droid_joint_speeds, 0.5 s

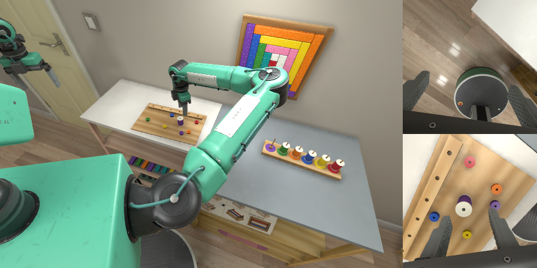R joints 109 51 -117 100 -81 76 -59, 596 -310 126, 0 0 -100, -97 -24 0, 51. L joints 110 40 -97 87 -75 97 -133, 637 239 296, 0 0 -100, 0 -100 0, 110. Torso joints 636. Base. Camera -77 -271 753, 62 -13 -77, -17 -98 2

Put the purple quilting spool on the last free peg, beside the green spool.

[-0.13, -0.11, -0.04, -0.07, -0.06, -0.14, 0.05, 0.53, 0.01, 0.00, 0.00, 0.00, 0.00, 0.01, 0.00, 0.00, -0.004, 0.000, 0.000, 0.000]
